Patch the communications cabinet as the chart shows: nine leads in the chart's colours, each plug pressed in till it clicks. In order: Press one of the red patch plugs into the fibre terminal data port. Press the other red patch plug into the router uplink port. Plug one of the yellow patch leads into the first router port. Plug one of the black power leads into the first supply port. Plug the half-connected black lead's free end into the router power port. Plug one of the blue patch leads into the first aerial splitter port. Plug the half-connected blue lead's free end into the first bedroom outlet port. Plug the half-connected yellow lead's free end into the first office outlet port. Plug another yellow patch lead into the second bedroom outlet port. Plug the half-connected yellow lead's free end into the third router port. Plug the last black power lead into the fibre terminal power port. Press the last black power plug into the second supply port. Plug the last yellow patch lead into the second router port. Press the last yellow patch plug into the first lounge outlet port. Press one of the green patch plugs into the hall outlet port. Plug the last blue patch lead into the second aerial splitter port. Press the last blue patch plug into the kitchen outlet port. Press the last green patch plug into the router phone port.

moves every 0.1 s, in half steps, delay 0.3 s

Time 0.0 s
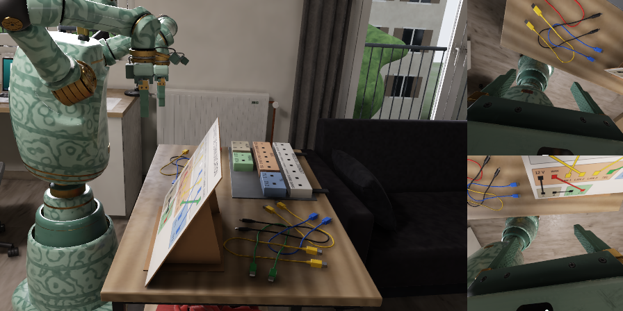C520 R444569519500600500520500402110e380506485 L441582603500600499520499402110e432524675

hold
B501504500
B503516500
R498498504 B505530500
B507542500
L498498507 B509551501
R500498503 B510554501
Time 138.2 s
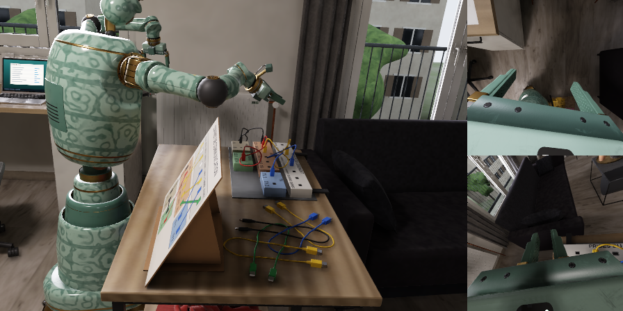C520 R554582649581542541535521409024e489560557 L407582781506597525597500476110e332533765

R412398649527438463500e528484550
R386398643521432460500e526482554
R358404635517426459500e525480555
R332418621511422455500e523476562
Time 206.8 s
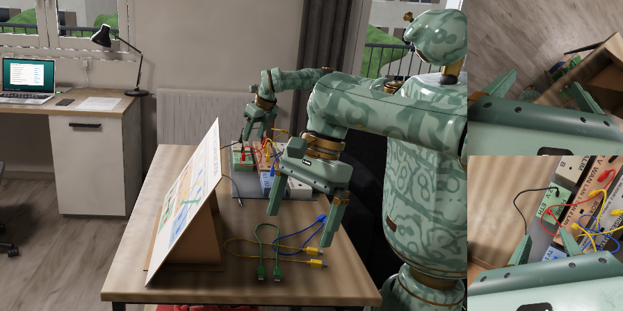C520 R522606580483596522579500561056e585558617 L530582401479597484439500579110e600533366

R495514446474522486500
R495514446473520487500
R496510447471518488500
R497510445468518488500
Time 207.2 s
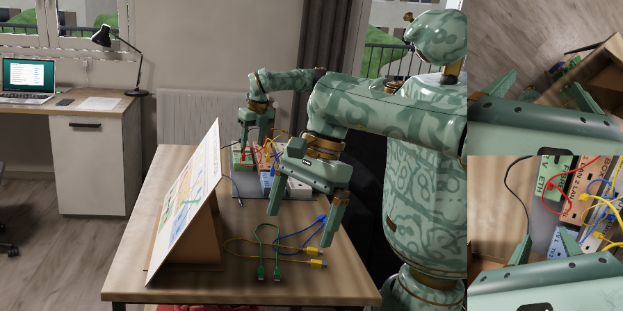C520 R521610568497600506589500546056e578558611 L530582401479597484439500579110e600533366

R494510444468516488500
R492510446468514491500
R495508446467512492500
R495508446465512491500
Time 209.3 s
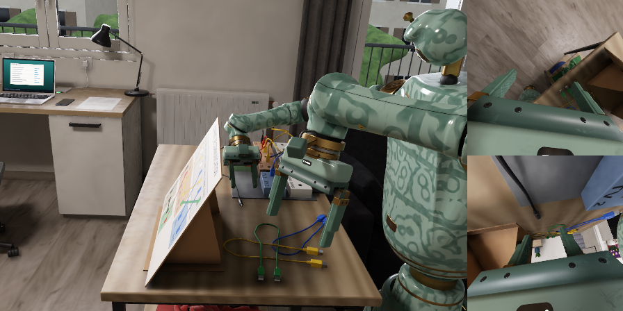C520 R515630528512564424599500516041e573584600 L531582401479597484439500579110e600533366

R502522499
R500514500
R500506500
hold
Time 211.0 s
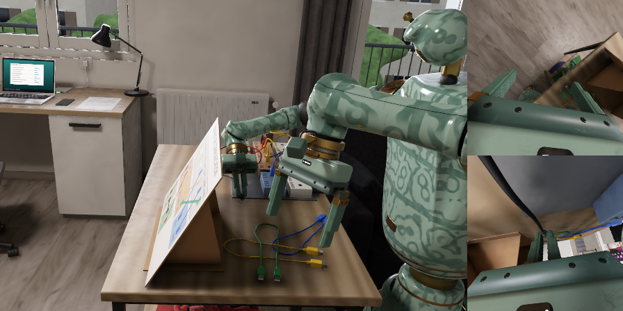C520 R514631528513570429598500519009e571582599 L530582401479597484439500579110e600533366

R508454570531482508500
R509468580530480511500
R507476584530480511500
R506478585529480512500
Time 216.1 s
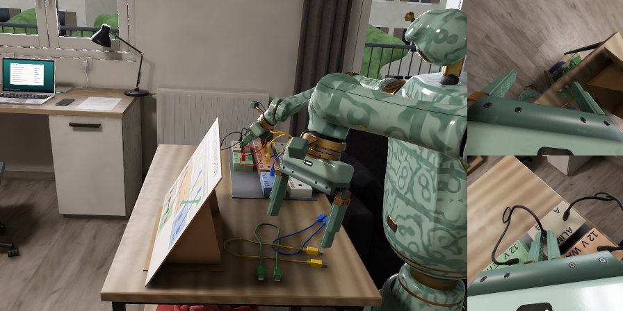C520 R516629629444576532548498588009e613563628 L531582400479597485439500579110e600533366

R502504499
R502500499
R503496497
hold
hold
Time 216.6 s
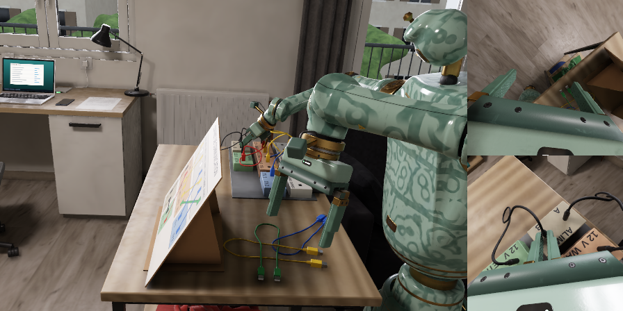C520 R516629629444577532548498588009e614563628 L530582401480597484439500579110e600533366

R503498497500500500500
R503498497500500500511
hold
hold
hold
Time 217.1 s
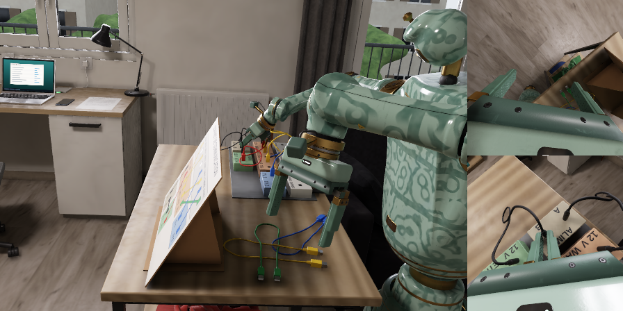C520 R516629629444577532548498588011e614563628 L530582401479597484439500579110e600533366

R502496499
R510480494
R519458489
R524436487
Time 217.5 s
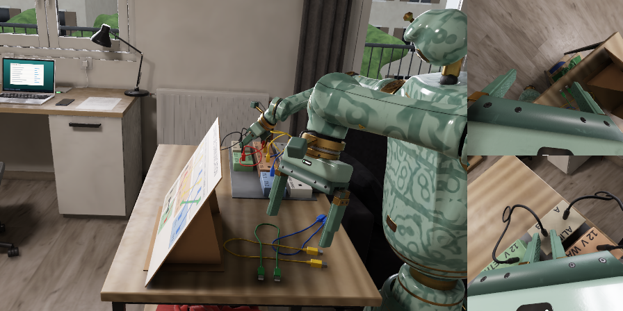C520 R517628628445577532548498588020e614563629 L530582401479597484439500579110e600533365

R522420489
R516412491
R510410494
R506418498502500499500
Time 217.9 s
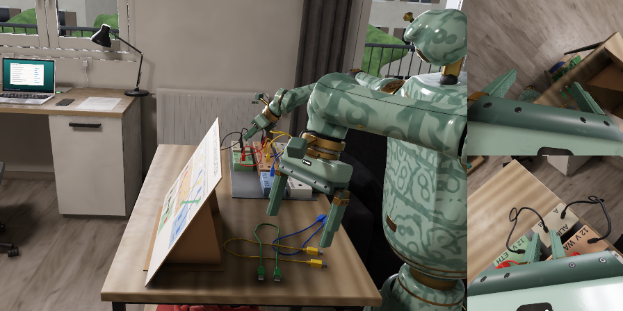C520 R521615626444577532548499588020e620559630 L531582401479597484439500579110e600533366

R505430496501498502508
R500446482499490511500
R495458467500480521506e530496503
R495462461505474524500e533500501
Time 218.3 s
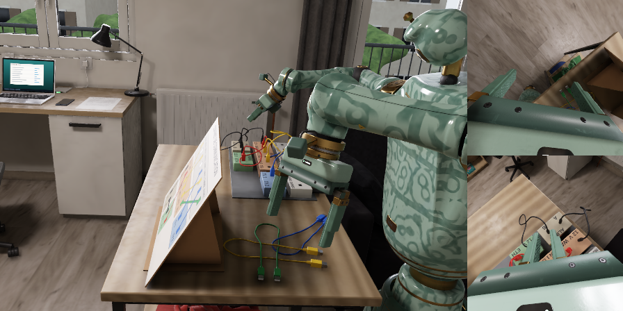C520 R523597625444576532548498588029e623556630 L530582401479597484439500579110e600533366

R496462459510474523507
R496464456513474521500
R497464454514472519507
R497464454516472521500
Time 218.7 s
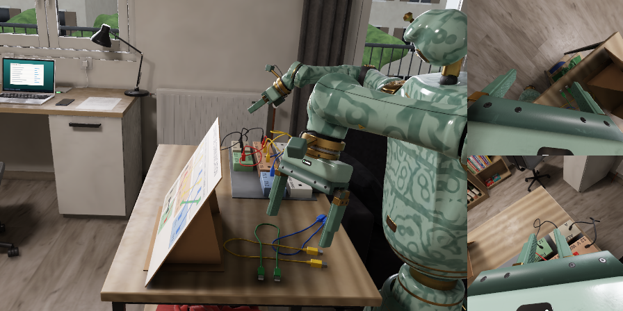C520 R521588617427565523532502595042e629555630 L531582401479597484439500579110e600533366

R496464453517472520507
R498468452517472517500
R499470456517476517500
R500482473509486511500
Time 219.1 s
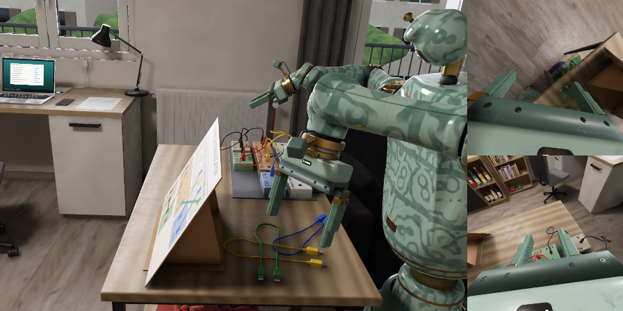C520 R520580606415551513511493599056e633555630 L531582401479597484439500579110e600533366

R501494492503494503500
hold
hold
hold
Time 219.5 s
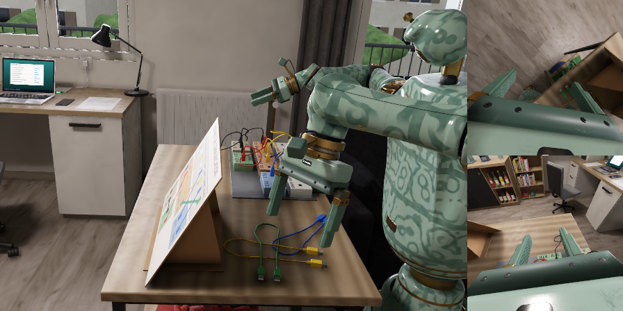C520 R520576600410543506500485599056e634554630 L531582401479597484439500579110e600533366

R497496497501498502500
R491490489504496505500
R483484480506490510500
R475476469512484516500
R470466457517478520500
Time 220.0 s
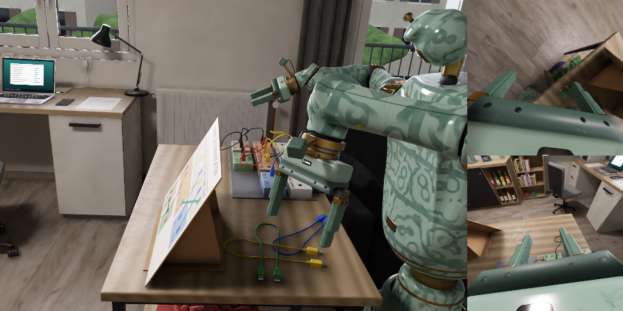C520 R519576599410542506499484599056e633555630 L531582401479597484439500579110e600533366

R466458442521472524500
R464452428526468530500
R465448414530462535500
R470444399534458539500
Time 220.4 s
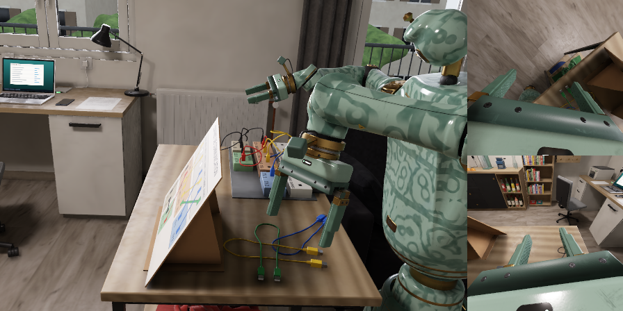C520 R513570591405531496488473595056e627556630 L531582401479597484439500579110e600533366

R481444384538454544500
R492448369541450547500
R506454359545448551500
R522462353547448554500
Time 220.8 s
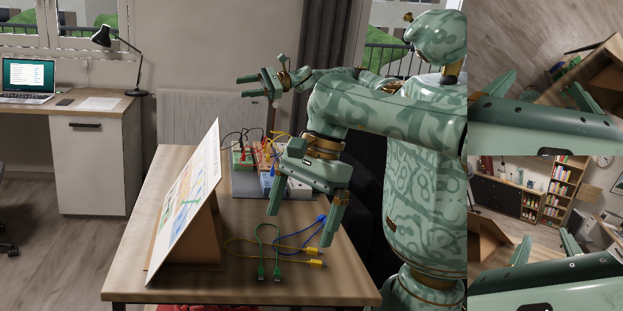C520 R506559571404508472472446579056e615558629 L530582401479597484439500579110e600533366

R538474349549446558500
R552488350551444561500
R563506357553446563500
R570524364554446564500e429512461
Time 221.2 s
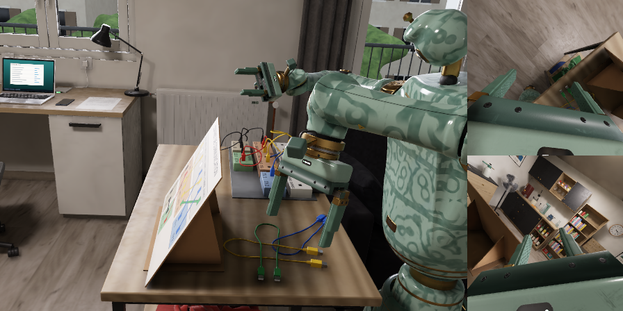C520 R508550539423490436476412542056e599562624 L530582401479597484439500579110e600533366

R572540376554448564500e429518453
R568554390553452563500e432518450
R563562405550454563500e438514451
R553568421548458561500e443514447
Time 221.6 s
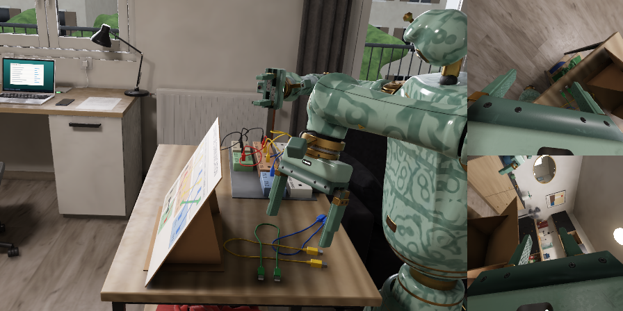C520 R522553508461495408514401500056e584565615 L531582401479597484439500579110e600533366

R544570432546462561500e448512444
R532568443543466558500e453510446
R521564455542470554500e458508446
R510558462538474549500e464506449
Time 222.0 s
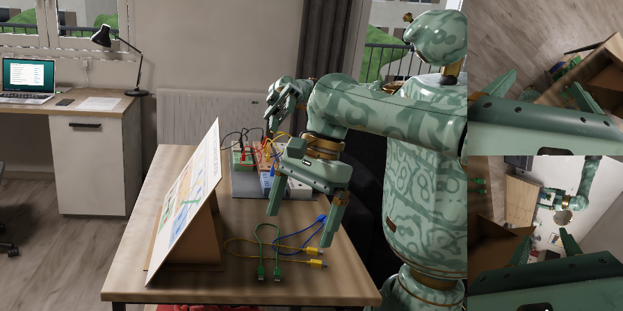C520 R534567487491520402562425478056e571568604 L530582401480597484439500579110e600533366

R504548468532478546500e469504453
R499542474528482542500e473506454
R494534478525488534500e479504460
R493526483522490528500e481502463
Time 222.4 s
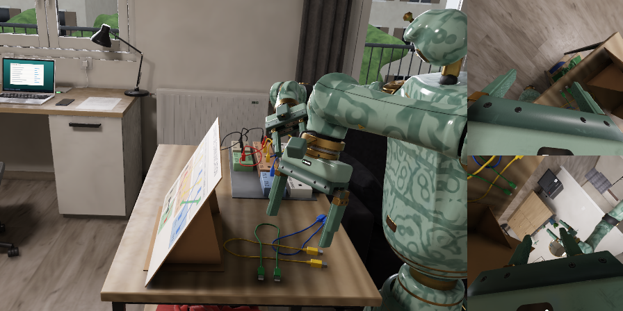C520 R538581477498546411591463479056e562570592 L530582401479597484439500579110e600533366

R494518487518492524500e485500471
R495512488511494519500e490502479
R496508493508496512500e494502484
R499504498505498506500
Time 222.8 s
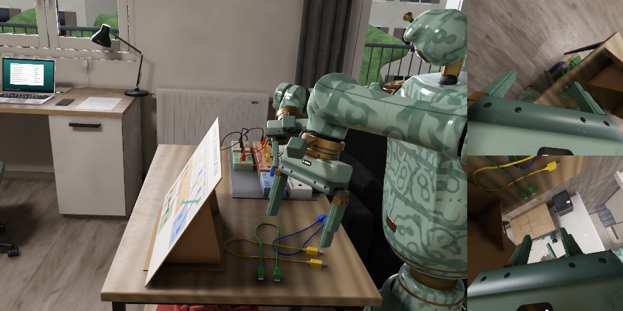C520 R537588473493561421598491485056e558571584 L530582400479597484439500579110e599533366

hold
hold
R502500496
R498514483504500499500
